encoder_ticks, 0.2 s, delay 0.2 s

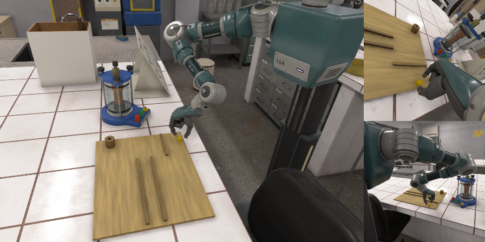R joints 64 51 -110 130 26 -101 139, 367 -192 46, 0 -1 -100, 65 -76 0, 17, tips 15 24 124, 15 69 125, 6 44 74, -10 40 66, -22 39 59. Torso joints 817. Base. Camera 785 511 644, -43 -72 -55, -87 49 4
2776,2631,798,3526,2339,901,3630,17,15,24,124,15,69,125,6,44,74,-10,40,66,-22,39,59,817,0,0,2048

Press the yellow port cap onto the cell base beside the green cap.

2754,2621,792,3500,2317,917,3637,17,15,24,124,15,69,125,6,43,73,-10,41,66,-21,39,59,817,0,0,2048
